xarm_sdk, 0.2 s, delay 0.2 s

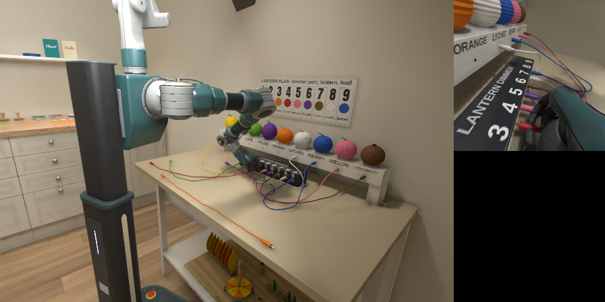R 529 -247 18, 33 -33 -88, -44 -88 16, 0, tips 16 36 106, 19 56 108, 7 44 63, -10 43 56, -22 41 51. Base. Camera -493 -642 442, 84 47 -29, 49 -87 2
arm.set_servo_cartesian([528.9, -246.5, 17.9, 169.6, -26.1, -21.9])
arm.set_gripper_position(0)
arm.move_thumb(15.8, 35.8, 105.8)
arm.move_index(18.5, 56.1, 108.3)
arm.move_middle(6.5, 44.5, 63.0)
arm.move_ring(-10.2, 43.2, 56.1)
arm.move_little(-21.9, 41.4, 50.9)
base.move(0.0, 0.0, 0.0)

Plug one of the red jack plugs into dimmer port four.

arm.set_servo_cartesian([546.8, -253.6, 18.5, 169.7, -26.5, -23.6])
arm.move_thumb(20.9, 58.8, 90.0)
arm.move_index(23.6, 34.0, 91.8)
arm.move_middle(6.5, 44.5, 62.9)
arm.move_ring(-10.4, 43.4, 55.9)
arm.move_little(-21.4, 41.4, 50.8)
base.move(-0.2, 0.1, 0.0)
